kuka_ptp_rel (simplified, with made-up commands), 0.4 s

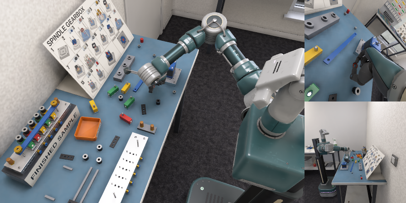R joints 111 46 -120 107 -100 102 -34, 504 -261 29, -1 1 -100, 2 -100 -1, 8, tips 18 31 106, 18 63 108, 6 45 65, -10 42 58, -22 41 52. Torso joints 600. Base. Camera 256 467 915, 20 -58 -79, -94 -33 0

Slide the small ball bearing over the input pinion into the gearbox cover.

PTP_REL {A1 9.18, A2 10.00, A3 -0.46, A4 2.66, A5 -0.47, A6 4.86, A7 -9.77}
GRIP(0.0)
SET_torso({t1 0.9})
